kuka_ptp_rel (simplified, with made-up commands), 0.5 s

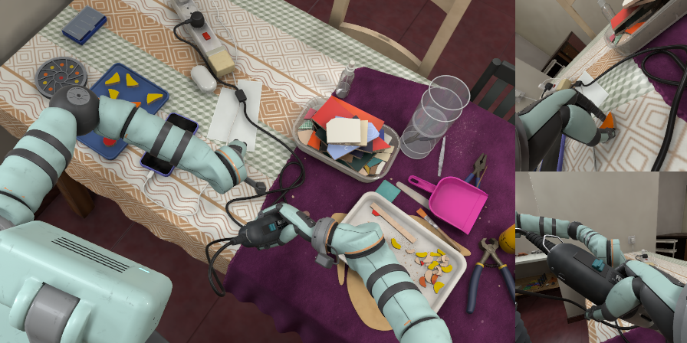R joints 98 58 -101 96 -10 53 114, 446 -24 153, -67 49 -55, 47 86 19, 13, tips 9 14 106, 16 45 102, 4 35 92. L joints 83 44 -82 96 73 -101 139, 582 133 12, 0 0 -100, -88 -48 0, 7, tips 13 -26 105, 13 -53 106, 5 -37 59. Torso joints 171. Base. Camera 126 -202 1155, 38 23 -90, 63 -77 7

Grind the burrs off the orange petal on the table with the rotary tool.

R: GRIP(0.3)
L: PTP_REL {A1 -0.25, A2 0.84, A3 0.24, A4 0.80, A5 -1.40, A6 2.05, A7 -3.24}
L: GRIP(0.0)
L: SET_middle({middle_x 0.0, middle_y -0.1, middle_z -1.2})
